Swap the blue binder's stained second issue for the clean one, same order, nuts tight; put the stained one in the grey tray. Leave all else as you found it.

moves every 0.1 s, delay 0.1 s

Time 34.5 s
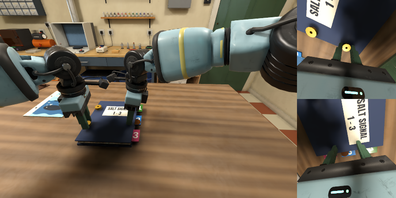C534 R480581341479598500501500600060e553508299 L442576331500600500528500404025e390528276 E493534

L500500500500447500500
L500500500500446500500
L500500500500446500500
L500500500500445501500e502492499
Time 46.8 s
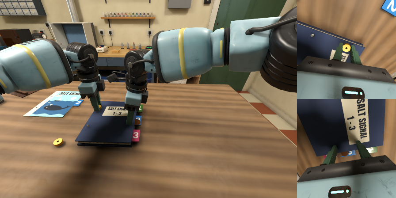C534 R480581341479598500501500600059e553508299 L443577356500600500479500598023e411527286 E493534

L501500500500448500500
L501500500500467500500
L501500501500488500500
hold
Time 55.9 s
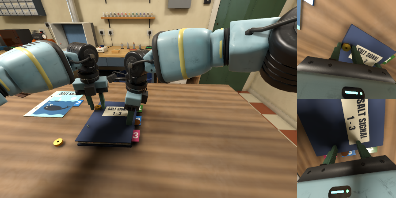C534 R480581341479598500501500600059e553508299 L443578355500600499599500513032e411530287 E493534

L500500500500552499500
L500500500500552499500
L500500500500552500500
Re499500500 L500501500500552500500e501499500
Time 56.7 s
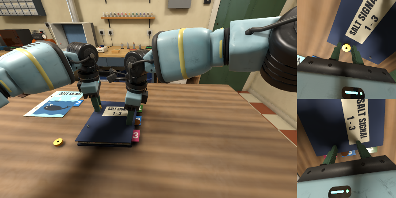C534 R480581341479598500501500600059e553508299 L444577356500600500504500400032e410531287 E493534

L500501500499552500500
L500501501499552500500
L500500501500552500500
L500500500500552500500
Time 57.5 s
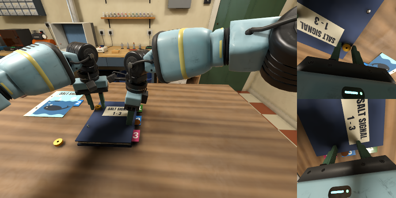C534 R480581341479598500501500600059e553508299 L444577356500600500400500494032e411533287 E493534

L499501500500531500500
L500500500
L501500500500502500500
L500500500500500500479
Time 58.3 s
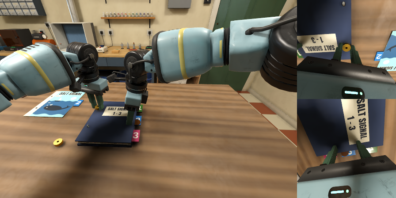C534 R480581341479598500501500600059e553508299 L443577356500600500405500531024e411533287 E493534

L501500500500477500500
L501500500500456500500e501496500
L501500500500446500500
L500500500500444500500
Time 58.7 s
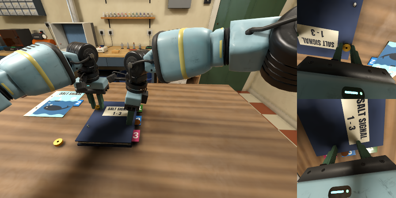C534 R480581341479598500501500600059e553508299 L443577356500600500400500498024e411532287 E493534

L500500500500444500500
L500500500501444500500
L501500500501444500500
L500500500500444500500
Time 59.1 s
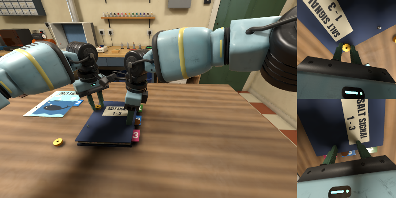C534 R480581341479598500501500600060e553508298 L443577355500600500434500425024e411532287 E493534

L500500500500444500500
L500500500500444500500
L500500500500444500500e500495499
L500500500500444500500
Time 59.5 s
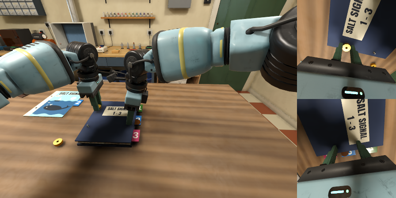C534 R480581341479598500501500600060e553508298 L443577355500600500512500401024e411531287 E493534

L500500500500444500500
L500500500500444500500
L500500500500443501500
L500500500500444501500
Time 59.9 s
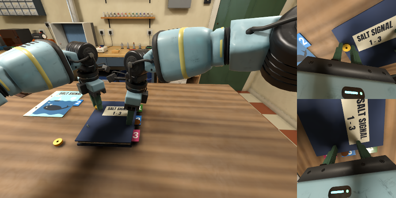C534 R480581341479598500501500600060e553508298 L443577355501600499587499451024e411530287 E493534

L500500500501444501500
L500500500501444500500
L500500500500444500500
L500500500500444500500e502495500
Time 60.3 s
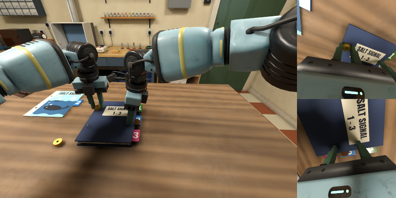C534 R480581341479598500501500600059e553508298 L443577356500600500595500533024e411529286 E493534

L500500500500444500500
L500500500500444500500
L500500500500444500500
L500500500500443500500
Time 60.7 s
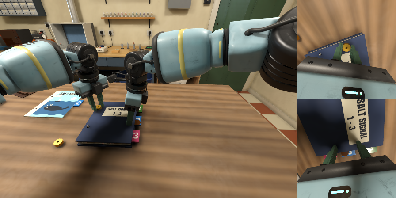C534 R480581341479598500501500600059e553508299 L443577356500600500549500587024e411528286 E493534

L500500500500443500500
L500500500500444500500
L500500500500445501500
L500501500500448501500e502495499
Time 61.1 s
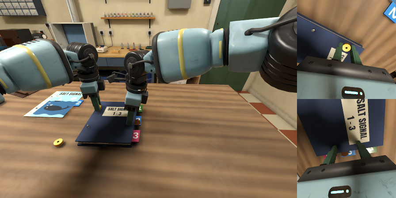C534 R480581341479598500501500600059e553508299 L443577356500600500458501591024e411527286 E493534

L500501500500467500500
hold
L500501500500498500500
hold
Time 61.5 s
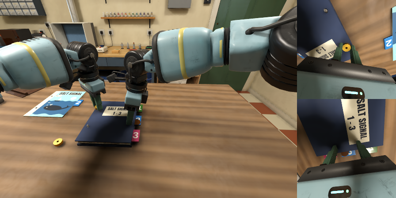C534 R480581341479598500501500600059e553508299 L443577356500600500426500567024e412526286 E493534

hold
L500501500500524500510
L500501500500547500509
L500500500500555500500
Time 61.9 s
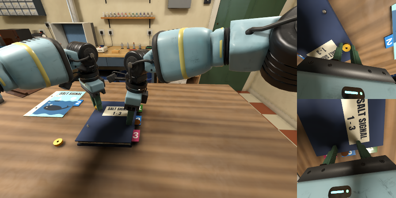C534 R480581341479598500501500600059e553508299 L443577356500600500436500576026e411526286 E493534

L500500501499556500500
L500500501499556500500
L500501500500556500500
L500500500500556500500
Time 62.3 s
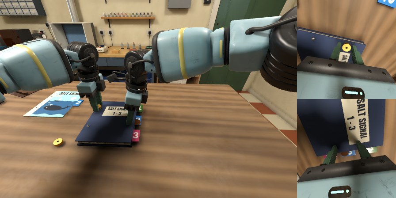C534 R480581341479598500501500600060e553508299 L444577356500600499513501599033e411528286 E493534

L500500500499556500500
L500500501499556500500
L500500501500556499500
L500501500500555499500
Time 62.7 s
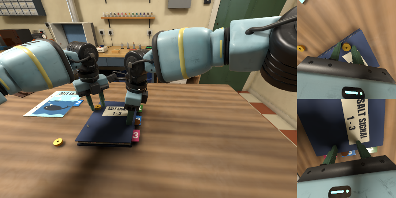C534 R480581341479598500501500600059e553508299 L443577356500600499583501556033e411529287 E493534

L500500500500555500500e499500500
L500500500500556500500
L500500501500556500500
L499501501500556500500
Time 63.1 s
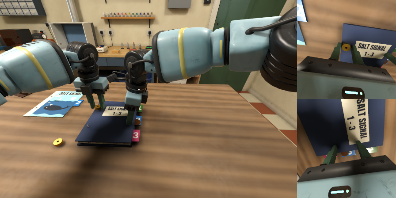C534 R480581341479598500501500600059e553508299 L444577355500600500597500477033e411530286 E493534

L500500500499556500500
L500500500499556500500
L500501500500556500500
L500501500500556500500
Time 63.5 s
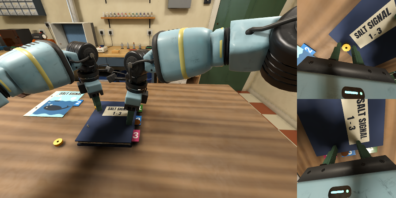C534 R480581341479598500501500600059e553508299 L443577355500600500548500412033e411531287 E493534

L500500501499556500500
L500500501499556500500
L500500500500556499500e499497500
L500500500500556499500
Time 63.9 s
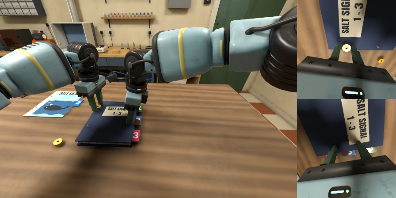C534 R480581341479598500501500600060e553508299 L443577356500600500467499406033e411532287 E493534

L500500501500556500500
L500502500499556501500
L500500500500556500500
L500500500500556500500
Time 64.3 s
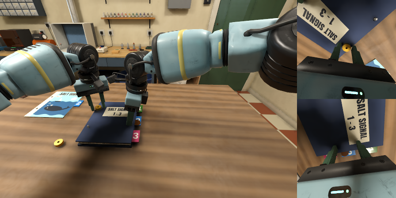C534 R480582341479598500501500600059e553508299 L443578356500600500404500471033e410533287 E493534

L500500501500552500500
L501500501499533500500
L500500500
L500501500500502500500
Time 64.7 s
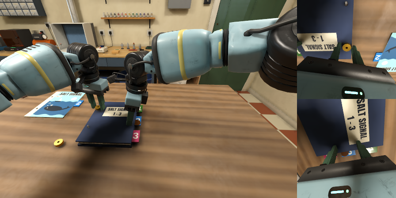C534 R480582341479598500501500600059e553508299 L444578356500600500405500531033e411533287 E493534

L499501500500500500479
hold
hold
hold
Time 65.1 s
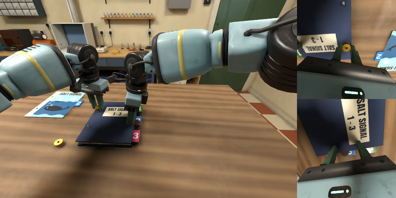C534 R480582341479598500501500600059e553508299 L443578356500600500405500531025e411533287 E493534

L501500500500496500500
L500500500500477500500
L500500500500456500500
L500500500500446500500
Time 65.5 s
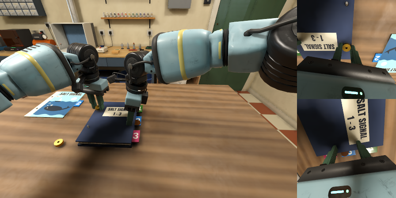C534 R480582341479598500501500600059e553508299 L443578356500600500402500517024e411533287 E493534

L501500500500444500500
L501500500501444500500
L501500500501444500500
L500500500500444500500
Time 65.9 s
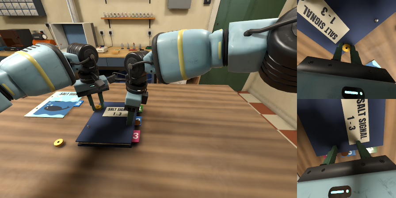C534 R480582341479598500501500600059e553508299 L443578356500600500427500432024e410533287 E493534

L500500500500444500500e501494500
L500500500500444500500
L501500500500444500500
L501500500500444500500
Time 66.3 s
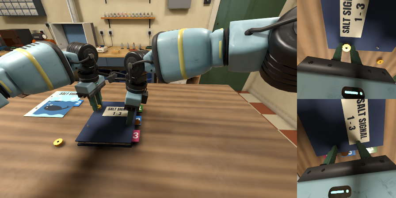C534 R480581341479598500501500600059e553508299 L443577356500600500491500400024e411531287 E493534

L500500500500444500500
L500500500500444500500
L500500500501443500500
L500500500501443500500
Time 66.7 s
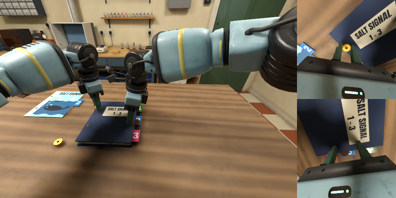C534 R480581341479598500501500600060e553508299 L443577356500600500576499434024e411531287 E493534

L500500500500444500500
L500500500500444501500
L500500500500444501500
Re500501500 L500500500500444500500e501495499
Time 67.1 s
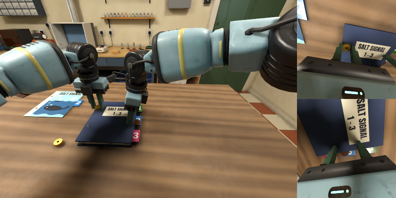C534 R480581341479598500501500600059e553508299 L443577356500600500599500512024e411530287 E493534

L500500500500444500500
L500500500500444500500
L500500500500444500500
L500500500500444500500
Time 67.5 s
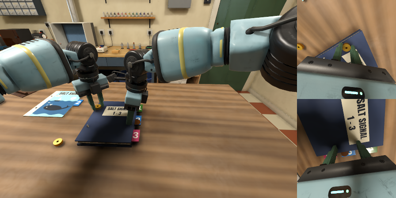C534 R480581341479598500501500600060e553508298 L443577355500600500557500582024e411528286 E493534

L500500500500444501500
L500500500500443501500
L500500500500444500500
L500500500500444500500
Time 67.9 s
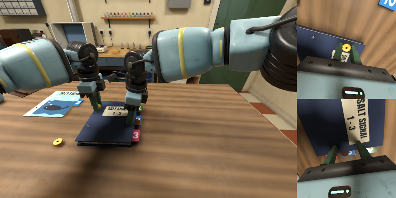C534 R480581341479598500501500600060e553508298 L443577355500600500488500599024e411527286 E493534

L500500500500448500500e501495499
L500500500500467500500
L500500500500488500500
hold
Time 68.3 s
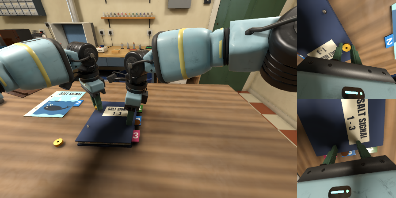C534 R480581341479598500501500600060e553508299 L443577356500600499427501568024e412526286 E493534

hold
L500500500500522500510
L500500500500544500509
L500500500500552500500
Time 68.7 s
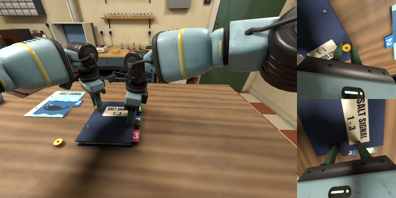C534 R480581341479598500501500600059e553508299 L444577356500600500442501581034e412527286 E493534

L499501500500552500500
L499501500500552500500
L500500501500553500500
L501500501500553500500
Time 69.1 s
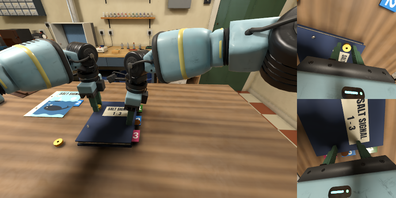C534 R480581341479598500501500600059e553508299 L443577355500600500516500599033e411528286 E493534

L500500500499552500500
L500500500499552500500
L500500500500552500500
L500501501500553500500
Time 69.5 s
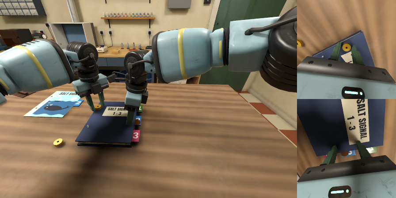C534 R480581341479598500501500600059e553508299 L444577356500600499581500559033e411529287 E493534

L500500501500553500500
L500500500500552500500
L500500500499552500500
L500501501499553500500e501498500
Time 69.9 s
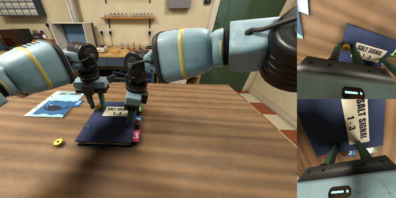C534 R480581341479598500501500600059e553508299 L443577356500600500600500494033e411530287 E493534

L500501501500549499500
L500500500500531499500
hold
hold
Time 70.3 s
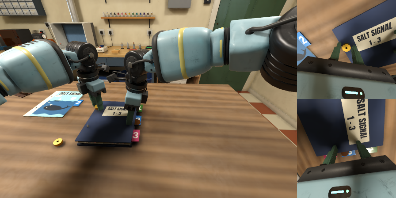C534 R480581341479598500501500600059e553508299 L443577356500600500575500434033e411530286 E493534

L500500500500500500479
hold
hold
hold
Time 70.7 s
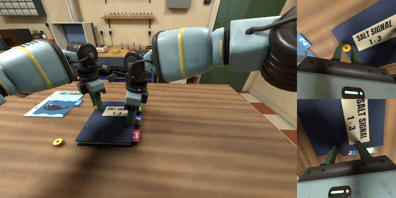C534 R480581341479598500501500600060e553508298 L443577355500600500574500433024e411530286 E493534

L500500500500496500500
L500500500500478500500
L500500500500459500500
L500500500500449500500
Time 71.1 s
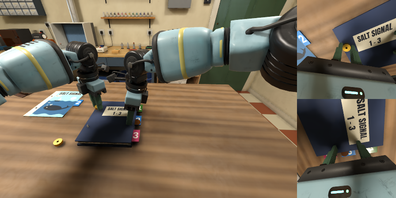C534 R480581341479598500501500600060e553508298 L443577355500600500587500451023e411530286 E493534

L500500500500448500500
L500500500500448500500
L500500500500448500500
L500500500500447500500
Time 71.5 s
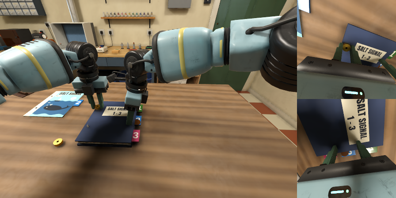C534 R480581341479598500501500600060e553508298 L443577355500600500599500517023e411529286 E493534

L500500500500447501500
L500500500500448501500
L500500500500448500500
L500500500500447500500e502494500
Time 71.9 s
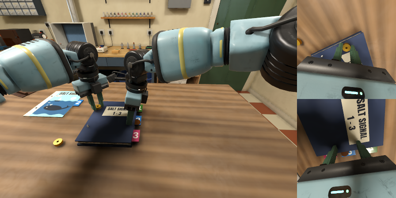C534 R480581341479598500501500600060e553508299 L443577355500600500558500582023e411528286 E493534

L500500500500447500500
L500500500500447500500
L500500500500447501500
L500500500500448501500
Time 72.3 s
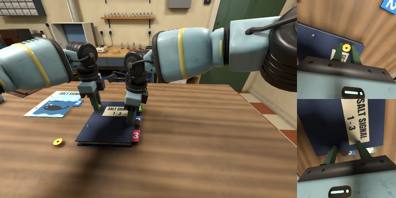C534 R480581341479598500501500600060e553508299 L443577356500600500483500598023e411527286 E493534

L500500500500451500500
L500498500500469500500
L500496500
L500493500
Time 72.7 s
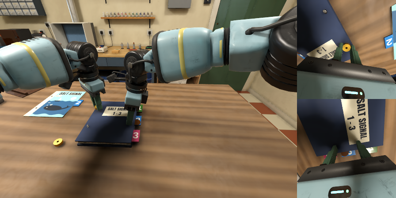C534 R480581341479598500501500600060e553508299 L443577355500600499426501568023e412526286 E493534

L500490500
L500490501
L499492501
hold
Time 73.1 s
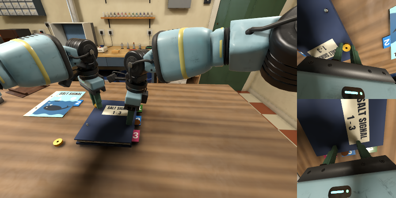C534 R480581341479598500501500600059e553508299 L444574355500600499426500567023e412525286 E493534

hold
hold
L499499501
L499501501
L499505500
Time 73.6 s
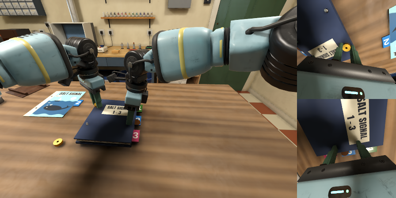C534 R480581341479598500501500600059e553508298 L444574355500600499426500567023e412525286 E493534

L499507500
L500506500
L501504500500500500512
hold
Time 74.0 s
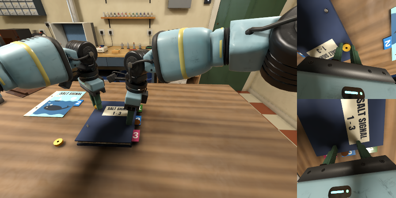C534 R480581341479598500501500600059e553508298 L443576355501600499426501567023e412526286 E493534

hold
hold
hold
hold
L500501500500510501500
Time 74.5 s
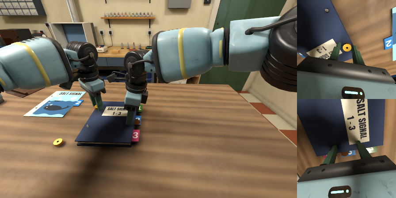C534 R480581341479598500502500600059e553508299 L444577355501600499426501567035e412526286 E493534

L500500500500522500500
L500500500500535500500
L499500501500545500500
L500501501500550500500
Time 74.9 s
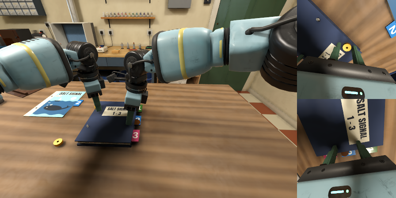C534 R480581341479598500502500600059e553508299 L443577356500600500466500594035e411527286 E493534

L500501500500551500500
L500500500500551500500
L500499500499551500500
L500500500499551500500
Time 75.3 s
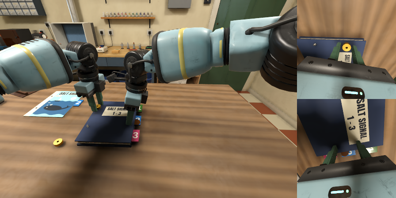C534 R480581341479598500502500600059e553508299 L443577355500600500531500595035e411528286 E493534

L500501501500551500500
L499501501500551500500
L500500500500552500500
Re499500500 L500500500500551500500e500498499
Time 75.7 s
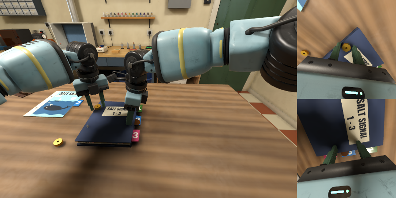C534 R480581341479598500502500600059e553508299 L443577356500600500588500547035e411529286 E493534

L500500500500551500500
L500499500500551500500
L500500500499551500500
L500501501499551500500
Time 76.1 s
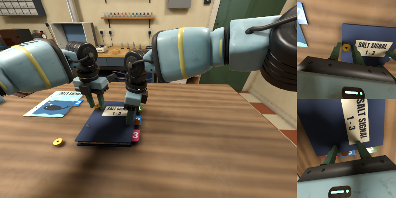C534 R480581341479598500502500600059e553508298 L443576355500600500593500464035e410529286 E493534

L500501501500551500500
L500500500500551500500
L500499500500551500500
L500500500499551500500
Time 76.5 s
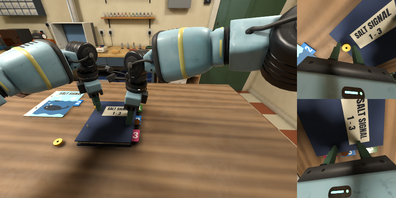C534 R480581341479598500502500600059e553508298 L443577355500600500550500413035e410530286 E493534

L500501500499549500500
L501501500500540500500
L500500500500528500500
L500500501500515500500
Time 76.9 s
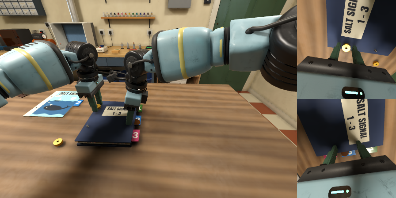C534 R480581341479598500502500600059e553508298 L443577355500600500483500401035e410531287 E493534

L500500501
hold
hold
L500500500500500500477
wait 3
